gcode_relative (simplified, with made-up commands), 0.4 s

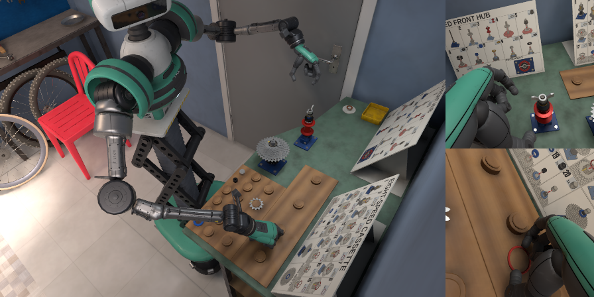R 482 -340 5, 0 1 -100, 96 29 0, 23, tips 16 20 107, 17 71 108, 6 44 71, -10 40 64, -21 39 58. L 525 214 271, -8 -42 -90, -98 19 -1, 40, tips 15 -9 117, 15 -85 118, 6 -43 75, -9 -40 66, -21 -39 60. Base. Camera 567 -792 995, -26 62 -74, 95 28 -10

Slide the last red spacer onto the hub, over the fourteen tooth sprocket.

T1 G91 G1 X0.1 Y-0.1 Z2.1 A0.0 B0.0 C0.0 S7.6
T1 M100 (thumb) -0.1 0.2 -0.9
T1 M100 (middle) 0.0 0.1 -3.7
T1 M100 (ring) 0.1 0.1 -3.3
T1 M100 (little) -0.5 0.1 -1.8
T2 G91 G1 X0.0 Y0.0 Z0.0 A0.0 B0.0 C0.0 S40.2
